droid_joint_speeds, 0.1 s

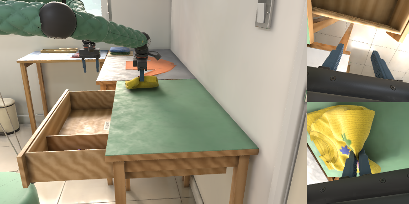R joints 89 15 -104 74 101 -64 55, 895 100 846, 0 25 -97, 2 -97 -25, 7. L joints 106 54 -124 126 85 -68 -19, 610 245 861, 0 0 -100, -100 -1 0, 60. Torso joints 642. Base. Camera 856 -1258 1220, 7 93 -35, 100 -7 0

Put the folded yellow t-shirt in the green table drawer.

[0.12, 0.01, -0.04, 0.04, 0.14, 0.05, 0.00, 0.94, 0.01, 0.01, 0.01, 0.01, 0.02, -0.01, 0.00, 0.46, -0.010, 0.000, 0.000, 0.00]
